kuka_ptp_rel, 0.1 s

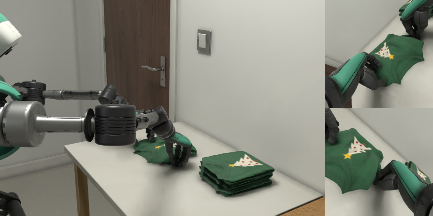R joints 104 39 -107 87 62 -47 59, 651 -130 16, 1 6 -100, 99 10 2, 0, tips 16 39 125, 22 52 126, 3 49 125, -13 47 122, -28 49 109. L joints 76 35 -70 95 40 -63 48, 627 59 37, 10 -7 -99, -96 24 -11, 40, tips 15 -19 124, 21 -74 125, 4 -75 126, -13 -75 122, -28 -77 110. Torso joints 184. Base. Camera -24 -1119 593, 51 81 -30, 85 -53 1

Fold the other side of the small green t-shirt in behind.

R: GRIP(0.1)
L: PTP_REL {A1 -0.34, A2 -0.05, A3 -0.12, A4 -0.20, A5 -0.34, A6 0.38, A7 0.08}
L: GRIP(40.5)
